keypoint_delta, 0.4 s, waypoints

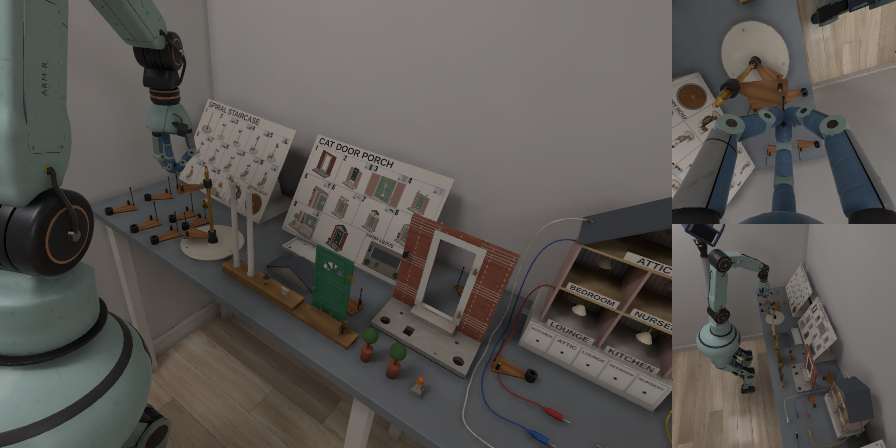R -345 380 816, 0 100 -1, -99 0 -15, 0, tips 0 -9 145, 7 3 146, -7 4 146. Base. Camera 1418, 5 52 85, 100 -10 0

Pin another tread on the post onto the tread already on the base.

R501577500504501500495501499t500508496i491495495m509495495 B500500500
